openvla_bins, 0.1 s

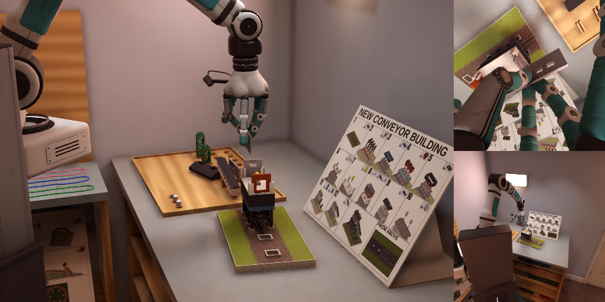R 49 -48 1599, 4 95 30, 98 -10 19, 2, tips 0 -9 147, 102 -33 138, 7 7 148, -6 6 149, -102 -33 138. Base. Camera 661, -2 -95 -30

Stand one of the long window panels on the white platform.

127 135 113 128 129 129 0 128 128 128 128 128 128 128 128 128 128 128 128 128 128 128 128 128 128
